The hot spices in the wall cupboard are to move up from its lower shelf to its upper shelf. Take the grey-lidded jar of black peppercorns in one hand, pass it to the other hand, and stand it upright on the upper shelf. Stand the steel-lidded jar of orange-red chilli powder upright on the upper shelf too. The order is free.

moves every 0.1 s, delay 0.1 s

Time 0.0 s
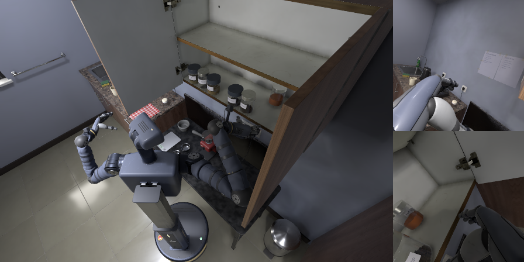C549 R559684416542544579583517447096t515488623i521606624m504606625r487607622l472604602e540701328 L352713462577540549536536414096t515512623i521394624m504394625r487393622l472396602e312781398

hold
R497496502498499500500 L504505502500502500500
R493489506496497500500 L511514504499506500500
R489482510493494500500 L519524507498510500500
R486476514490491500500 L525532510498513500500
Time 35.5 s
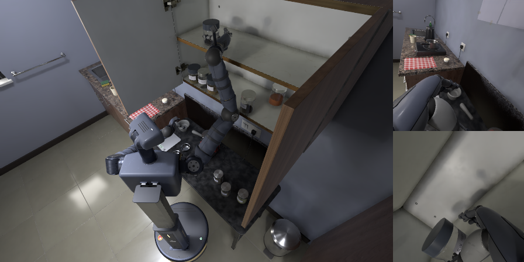C549 R523603493462506592592499538096t515488623i521603625m504605625r488606621l473600604e537678427 L457763495562566543556501417096t515513623i521399626m504394625r487393621l472397603e375779453

R489499449499499493500
R485501449498499492500
R485503450498499493500e504495488
R491509451499500494500
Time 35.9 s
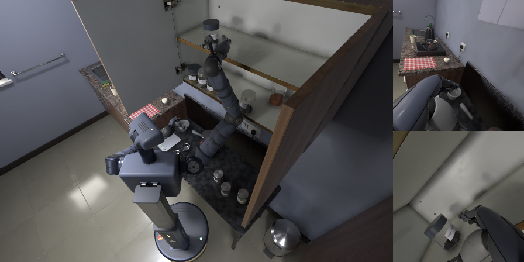C549 R518603471461511592591490540096t515488623i521603625m504605625r488606621l473600604e541676420 L457763495562565543556501417096t515513623i521399626m504394625r487393621l472397603e375779453

R499516452501501495500e517507480
R509523455503503496500e525515474
R516528458504504498500e527521475
R520531461504505499500e528526472
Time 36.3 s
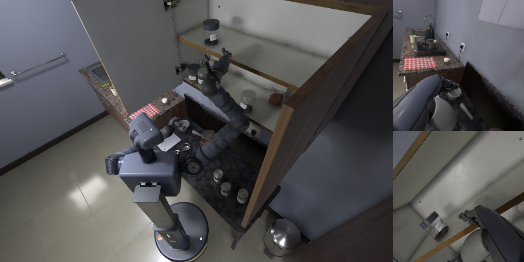C549 R518611451466510593592483536096t515488623i521603625m504605625r488606621l473600604e548679412 L456763495562565543556501417096t515513623i521399626m504394625r487393621l472397603e375779453

R521533465504506499500e527530472
R523534469505506500500
R524534471506506501500
R526536473506507501500
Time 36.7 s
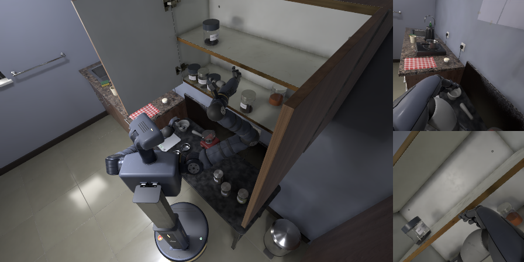C549 R528626435475502597595480525096t515488623i521604625m504605625r488606621l473601604e559693400 L457763495562565543556501417096t515513623i521399626m504394625r487393621l472397603e375779453

R528536474505508500500
R529536474505508501500
R528536474505509501500
R527536475503510500500
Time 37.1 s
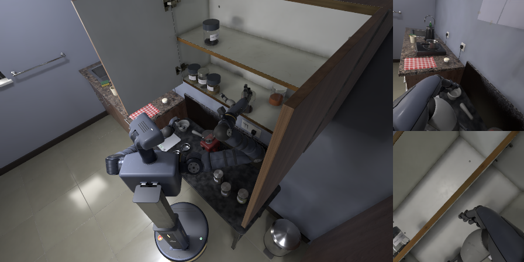C549 R541641424487493599597480512096t515488623i521604625m504605625r488606621l473601604e567712388 L457763495562566543556501417096t515513623i521399626m504394625r487393621l472397603e375779453

R527536476501511500500
R526535478499514501500
R525533482497515502500
R520527488494516503500
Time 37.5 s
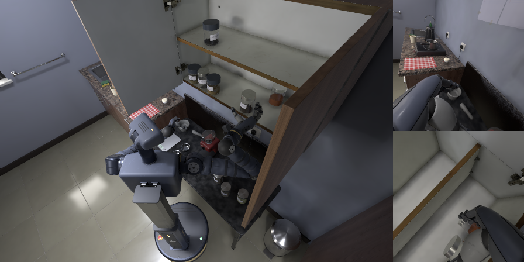C549 R554657413506492599598481492096t515488623i521604625m504605625r488606621l473601604e568733373 L457763495562566543556501417096t515513623i521399626m504394625r487393621l472397603e375779453

R514520493492515503500e497503487
R508512498493512503500e498493491
R504506501494509504500e501488497
R503504501494508504500e500485493
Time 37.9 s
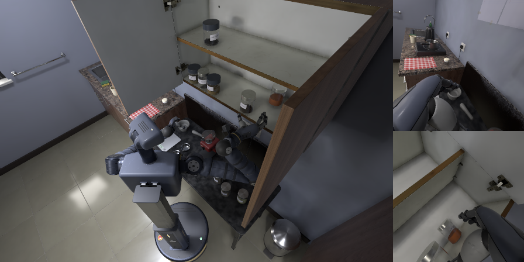C549 R560665411526502596595484474096t515488623i521604625m504605625r488606621l473601604e566737367 L457763495562565543556501417096t515513623i521399626m504394625r487393621l472397603e375779453

R504504502493508504500e498486482
R505504503493508504500e494484473
R506503504493508505500e492480470
R509502507492508507500e491477474 Le499499500
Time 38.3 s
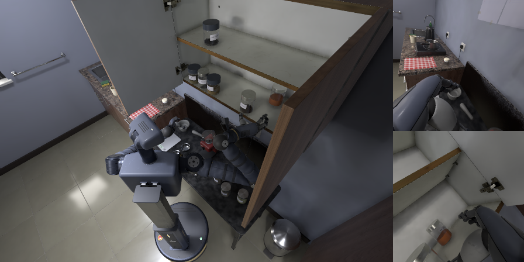C549 R563668411537514592592487464096t515488623i521604625m504605625r488606621l473601604e565731360 L457763495562566543556501417096t515513623i521399626m504394625r487393621l472397603e375779453

R516502513490507509500e491473479
R525500520489503510500e489472480
R534497526491496510500e488477480
R538495528494492509500e490482484
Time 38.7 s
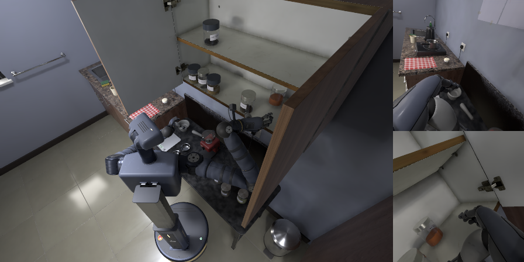C549 R571668418540533585591494459096t515488623i521604625m504605625r488606621l473602604e561719350 L456763495562565543556501417096t515513623i521399626m504394625r487393621l472397603e375779453

R537494528499491506500e498491499
R532496528502492502500
R527498527504494500500
R523500527506496499500
